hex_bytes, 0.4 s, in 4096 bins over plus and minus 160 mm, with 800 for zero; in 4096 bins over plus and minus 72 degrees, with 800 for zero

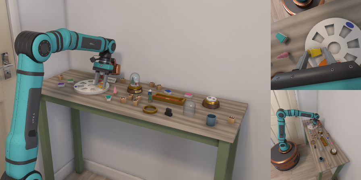R -196 624 1598, -18 95 -27, -85 0 53, 49. Camera 662, 0 38 92, 100 -1 0

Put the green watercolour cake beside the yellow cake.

8A5B946288536866868DD
